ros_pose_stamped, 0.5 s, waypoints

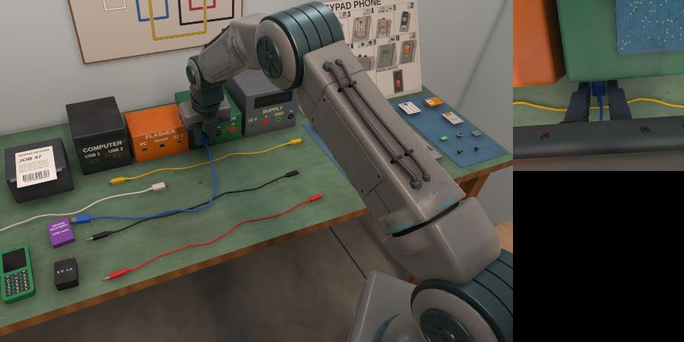R 626 -399 48, 17 -16 -97, -68 -73 1, 19. Base. Camera 216 328 718, 25 -69 -68, -92 -39 5
pose: {position: {x: 0.6259, y: -0.3987, z: 0.0483}, orientation: {x: 0.925, y: -0.362, z: 0.108, w: 0.047}}
gripper: {position: 0.0190}
base: {forward: 0.0000, left: 0.0000, turn_left: 0.000}

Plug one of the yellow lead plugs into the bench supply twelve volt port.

pose: {position: {x: 0.6234, y: -0.3957, z: 0.0640}, orientation: {x: 0.915, y: -0.386, z: 0.106, w: 0.050}}
gripper: {position: 0.0269}
